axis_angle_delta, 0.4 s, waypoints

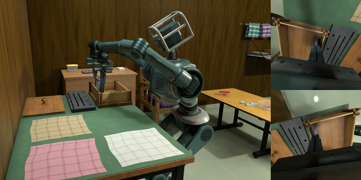R 432 -337 146, 0 0 -100, -100 -3 0, 2. L 421 -122 147, -1 0 -100, 100 3 -1, 2. Base. Camera 684 1186 458, -33 -91 -26, -94 33 2

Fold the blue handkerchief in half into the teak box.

right position: -1.7 -0.1 -1.1; gripper: 0.0
left position: -1.7 0.0 -1.1; rotation: 0.54 -0.84 0.00 0.4; gripper: 0.0
base: 0.0 0.0 0.0
